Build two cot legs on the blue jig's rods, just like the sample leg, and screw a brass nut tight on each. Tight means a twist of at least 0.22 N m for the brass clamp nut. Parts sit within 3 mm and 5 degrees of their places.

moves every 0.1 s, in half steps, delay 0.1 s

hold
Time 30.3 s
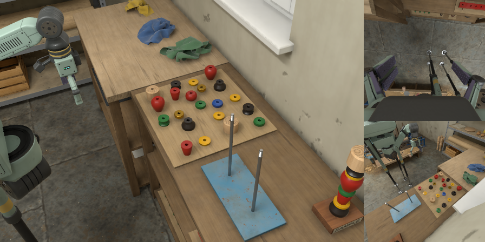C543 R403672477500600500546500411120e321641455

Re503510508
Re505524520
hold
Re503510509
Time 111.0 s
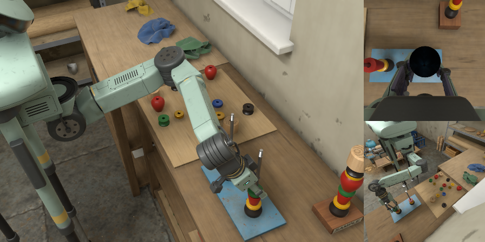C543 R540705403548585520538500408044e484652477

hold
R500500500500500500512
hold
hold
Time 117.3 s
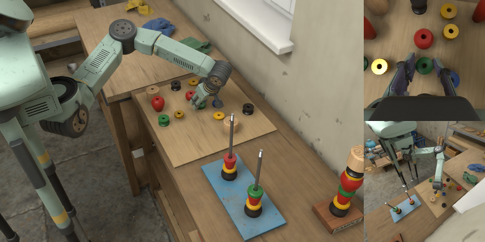C543 R504729528472585544584500554044e439654530

R502438489500506500500
R504422475500514500500
R508424457500524500500
R512440443500532500500e502470487
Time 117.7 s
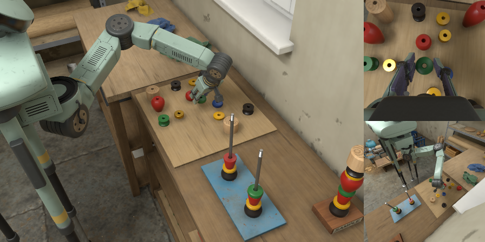C543 R505718525474585546587500549044e437647529

R514450438500536500500
R514454438501536502500
R515454435501536502500
R515456433500534500500
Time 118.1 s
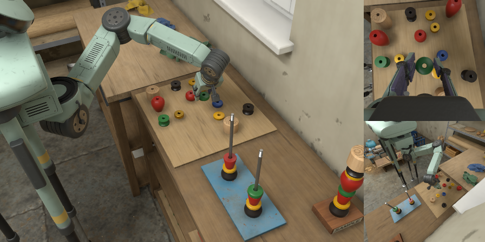C543 R508704511488585551598500522044e439639524

R513454434498536501500
R514452436498536501500
R515454435500536500500
R515456435500536500500
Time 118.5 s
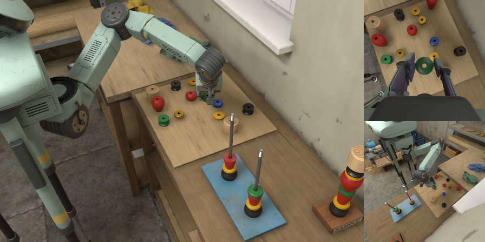C543 R511696498501585552600500499044e440635522

R514456436500536500500
R514454436500536500500
R515452433500536500500
R515454433500536500500e522506490
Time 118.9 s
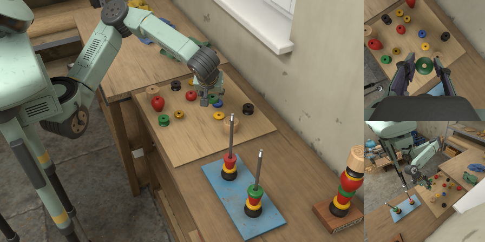C543 R514686485515585551596500472044e442630518

R515454433500536500500e530522496
R515456435498536501500e526512489
R515454433500536500500e519496483
R513454434500536500500
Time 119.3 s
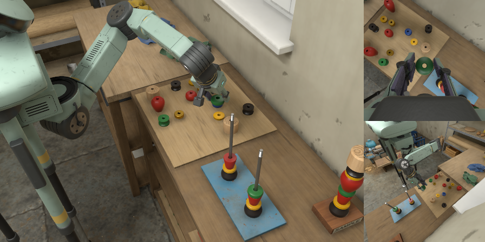C543 R518674468529585543583500444044e448631514

R514454436500536500500
R514454436500536500500
R513454434500536500500
R513454434499536498500
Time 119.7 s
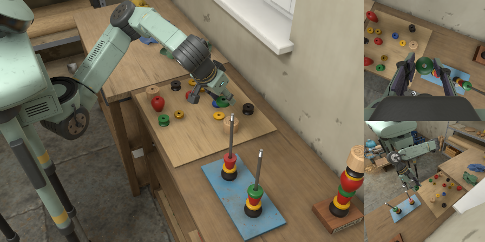C543 R521665456538585535567501426044e451629510

R514456436499536498500
R514458438500534500500
R511468452500526500500
R507478470500518500500
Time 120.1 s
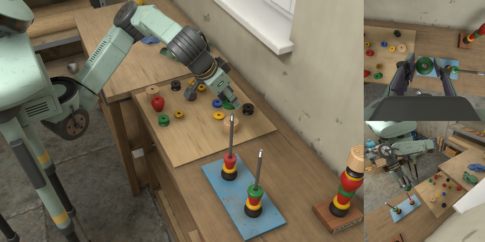C543 R525655441547585523543501410044e456626503

R502490487
hold
hold
hold
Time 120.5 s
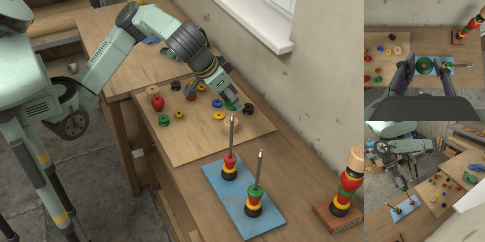C543 R525653438548585521539500408044e456626503

hold
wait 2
R503514501
R503526501499500498500
R503532501
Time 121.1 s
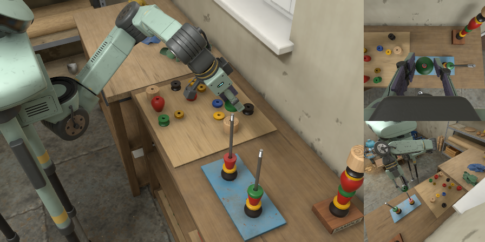C543 R525656438549585520539500408044e456627503

R501530502
R500524500
R499516498
hold
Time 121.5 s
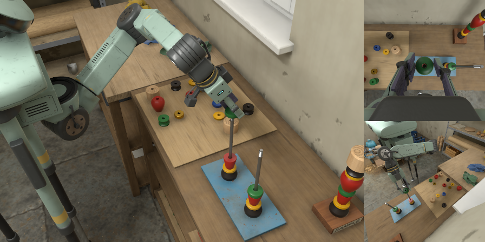C543 R525661438549585520539500408044e457629505

hold
hold
R500514500
R500532500
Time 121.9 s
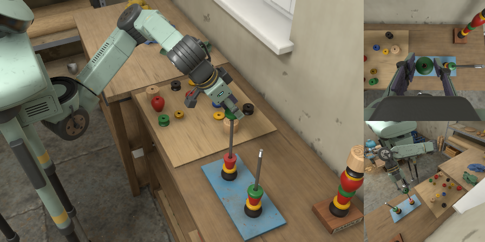C543 R525661438549585520539500408044e457629505

R501560502e511530513
R500582500
R500596500
R500598500
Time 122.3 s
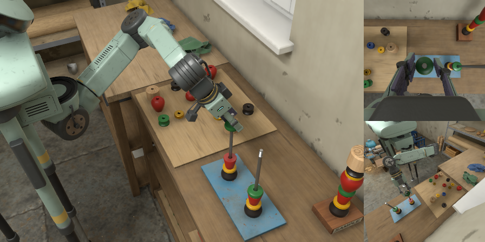C543 R526678438549585521539500408044e459637508

R500598500498502501500
R500596500
R498584501
R498566501500500500500e512534504
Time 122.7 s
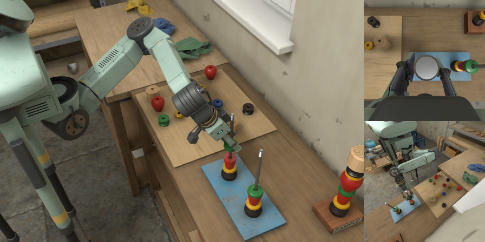C543 R526697438549585520538500408044e461643510

R500544500
R500528500
R500512500
hold
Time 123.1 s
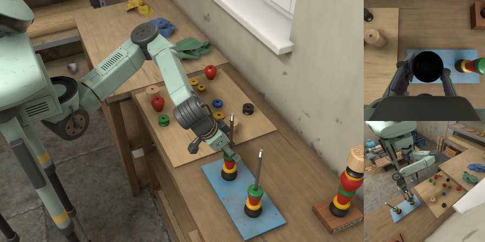C543 R525706438549585520538500408044e463648510

R500500500
hold
R500500500500500500513
hold
hold
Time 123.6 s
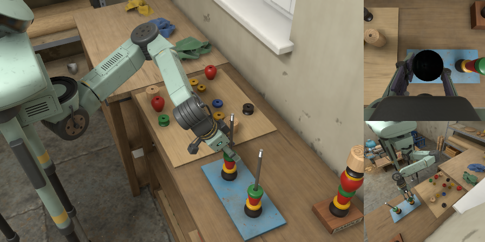C543 R525706438549585520538500408052e463648510

hold
hold
hold
R488488496
R473476490
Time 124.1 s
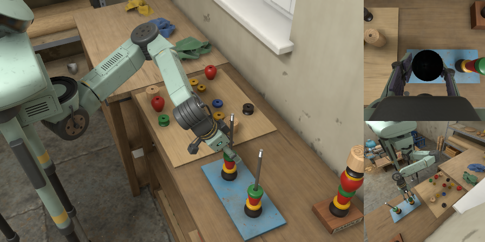C543 R525706438549585520538500408057e463648510

R457460487
R446454491
R451468523
R461488558
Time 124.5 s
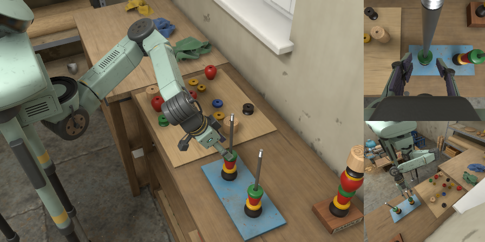C543 R516697436549585520538500407057e459643512

R467502588e426522573
R467508600499500503500
R470510608
R475510610
